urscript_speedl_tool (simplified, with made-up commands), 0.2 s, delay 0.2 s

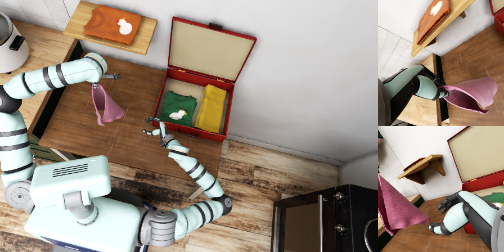R -63 1045 431, -92 31 22, 23 0 97, 36, tips 13 15 104, 17 63 105, 4 63 105. L -261 874 520, -10 97 -24, 35 -19 -92, 0, tips 12 -33 105, 18 -42 105, 4 -38 104. Base. Camera 2036, 11 92 38, 99 -12 0

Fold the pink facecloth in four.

right: speedl(in_tool([0.000, 0.000, 0.000, 0.00, 0.00, 0.00]), a=5)
right: rq_move(141)
right: set_thumb([0.000, 0.000, 0.000])
right: set_index([0.000, 0.000, 0.000])
right: set_middle([0.000, 0.000, 0.000])
left: speedl(in_tool([0.000, 0.000, 0.000, 0.00, 0.00, 0.00]), a=5)
left: rq_move(255)
left: set_thumb([0.000, 0.000, 0.000])
left: set_index([0.000, 0.000, 0.000])
left: set_middle([0.000, 0.000, 0.000])
set_base([0.000, 0.000, 0.00])
